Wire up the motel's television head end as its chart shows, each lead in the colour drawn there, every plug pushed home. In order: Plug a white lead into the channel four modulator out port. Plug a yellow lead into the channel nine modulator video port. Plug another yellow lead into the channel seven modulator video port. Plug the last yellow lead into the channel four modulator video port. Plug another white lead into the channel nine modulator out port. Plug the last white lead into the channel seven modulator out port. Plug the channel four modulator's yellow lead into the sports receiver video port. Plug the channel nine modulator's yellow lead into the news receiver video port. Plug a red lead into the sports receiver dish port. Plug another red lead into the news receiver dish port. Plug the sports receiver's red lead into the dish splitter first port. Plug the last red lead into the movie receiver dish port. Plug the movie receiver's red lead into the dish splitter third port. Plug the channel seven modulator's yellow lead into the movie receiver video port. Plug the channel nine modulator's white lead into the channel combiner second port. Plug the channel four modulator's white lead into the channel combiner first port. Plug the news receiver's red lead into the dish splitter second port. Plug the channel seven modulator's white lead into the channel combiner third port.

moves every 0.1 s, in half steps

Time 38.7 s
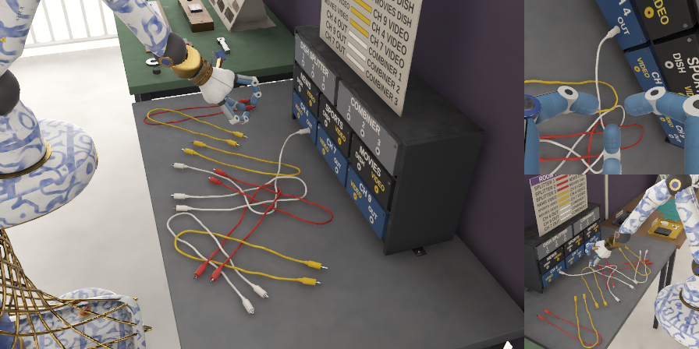C538 R491659526567571521560465428028t500478633i519511633m481511632e405553487

R487510506492476512500
R482514507486464517500
R479516509478456521500
R476518512474446525500
R475520513471438524500
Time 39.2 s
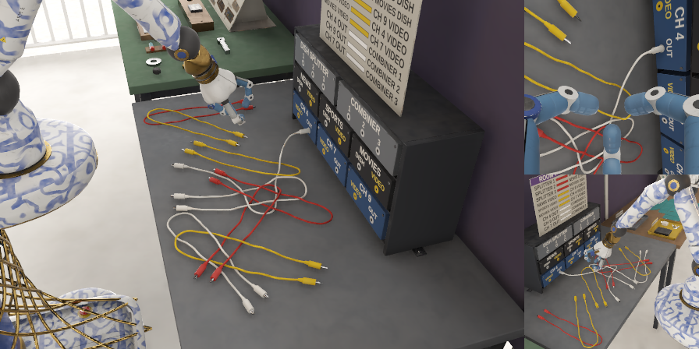C538 R485664529542586529588468465028t500478633i519511633m481511632e406553488

R472522510471432524500
R469522513472428523500
R469522513482432523500
R471522512492438522500
R474522509504446523500
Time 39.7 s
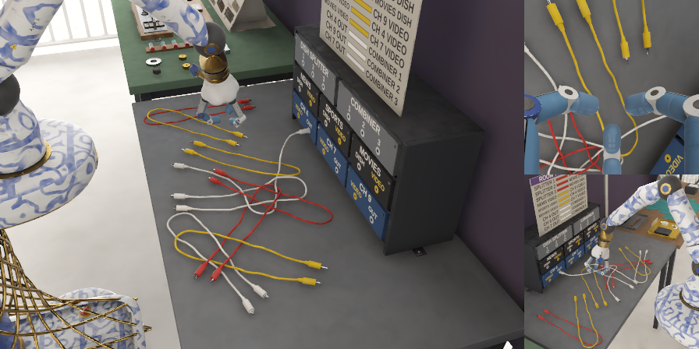C538 R476670531506596528595486529028t500478633i519511633m481511632e414560487

R474522509512450527500
R474522509516454528500
R474524509519454526500
R474526509518452521500
R475526508517448514500
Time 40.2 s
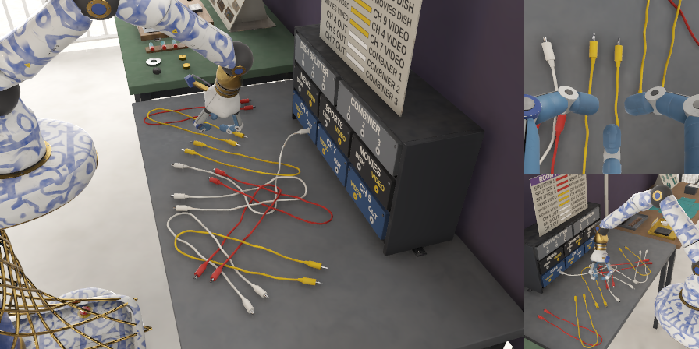C538 R468676534470589535573498568028t500478633i519511633m481511632e428574479

R474528506519440505500
R472530507522436498500
R475530508522434495500
R477530506521436491500
R478530505519444489500
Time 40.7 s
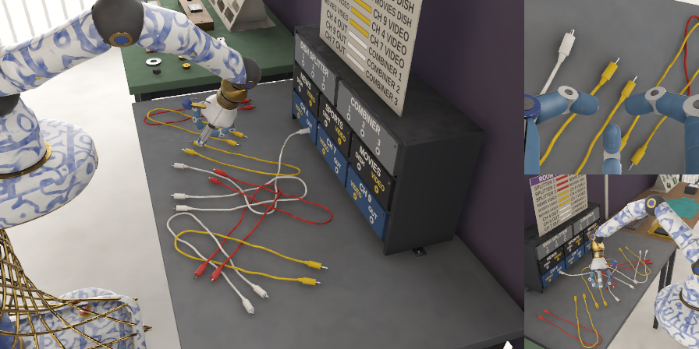C538 R461684535454584529522480595028t500478633i519511633m481511632e435586477

R481528505516452492500
R484528506512470495500
R487526506506486498500
R490516503
hold
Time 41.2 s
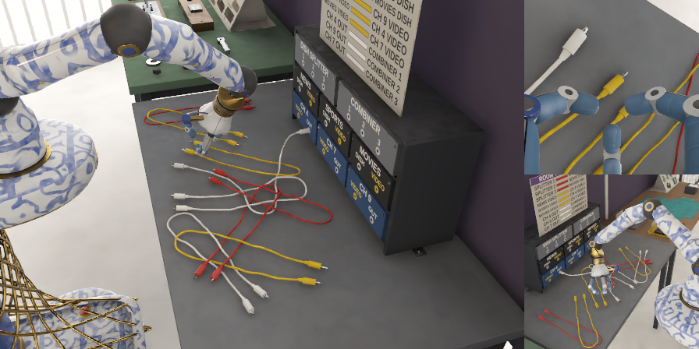C538 R457690537451584525502472596028t500478633i519511633m481511632e438591478

R499500498
hold
hold
hold
R490508506
R478516511498498501500
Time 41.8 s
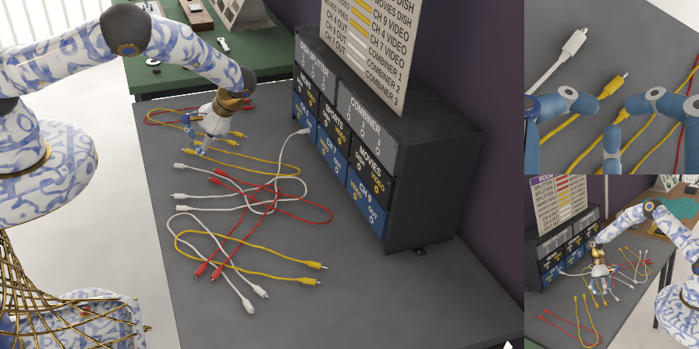C538 R456691537451584525503472596028t500478633i519511633m481511632e438591478

R475524513498496501500
R475528513500496500500
R479528509
R485526507499498498500
R493522504
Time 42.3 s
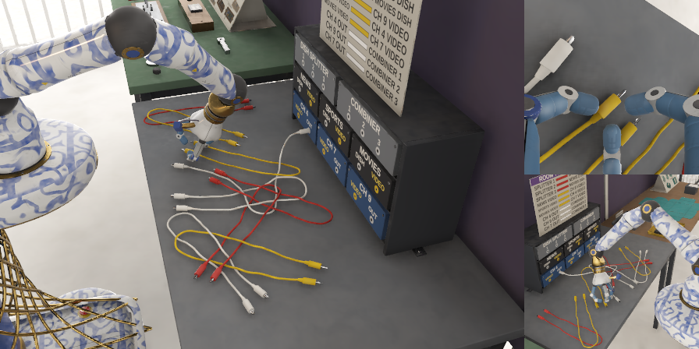C538 R450698540451584523500473596028t500478633i519511633m481511632e439593481

R498516501500500500500
R500508500
hold
hold
Rt500503501i498498500m501498501
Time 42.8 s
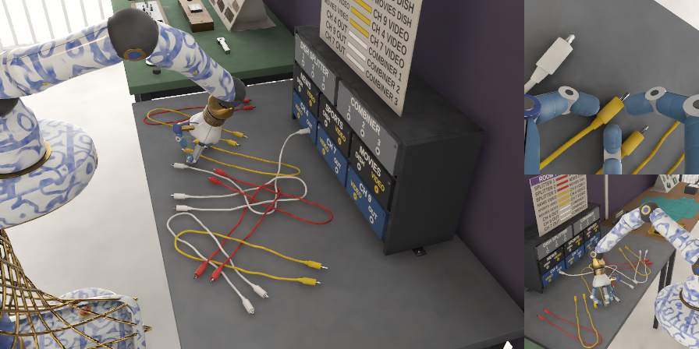C538 R450700540451584523500473596028t500479632i519511633m481512632e440594481

R500506500t500505501i496497500m503497501
Rt500505500i496497500
Rt500505500i495497500m504497500
Rt500504500i495497500m504497500
Rt500504500i495498500m504497500
